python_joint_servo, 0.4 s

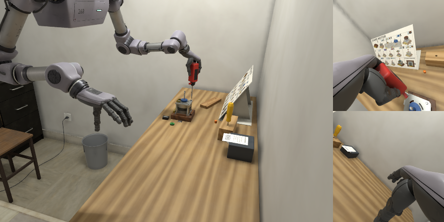R joints -40 8 138 0 -40 0, 322 -291 287, 35 -8 -93, 93 13 34, 96, tips 15 -12 123, 26 105 124, 5 106 125, -16 106 122, -40 102 103. L joints -10 34 113 4 -78 60, 419 475 273, 2 -3 -100, -70 -71 0, 34, tips 24 -18 124, 22 -68 125, 5 -65 124, -12 -43 56, -28 -40 51. Torso joints 698. Base. Camera 698 -911 658, -27 87 -41, 95 31 3
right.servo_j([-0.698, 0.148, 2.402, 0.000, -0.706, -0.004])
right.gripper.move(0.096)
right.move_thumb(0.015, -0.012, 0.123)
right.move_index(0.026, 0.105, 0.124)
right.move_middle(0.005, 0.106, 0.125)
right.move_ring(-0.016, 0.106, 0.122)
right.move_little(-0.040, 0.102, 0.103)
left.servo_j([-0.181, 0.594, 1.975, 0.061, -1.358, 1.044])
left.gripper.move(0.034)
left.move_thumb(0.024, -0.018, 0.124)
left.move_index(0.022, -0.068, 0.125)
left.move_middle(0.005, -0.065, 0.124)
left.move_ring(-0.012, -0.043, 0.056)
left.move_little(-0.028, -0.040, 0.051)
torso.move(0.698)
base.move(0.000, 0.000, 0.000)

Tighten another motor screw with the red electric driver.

right.servo_j([-0.697, 0.146, 2.401, 0.000, -0.707, -0.006])
left.servo_j([-0.196, 0.627, 1.962, 0.091, -1.333, 1.063])
left.gripper.move(0.019)
left.move_thumb(0.026, -0.080, 0.089)
left.move_index(0.020, -0.038, 0.111)
left.move_middle(0.005, -0.039, 0.109)
left.move_little(-0.027, -0.040, 0.052)
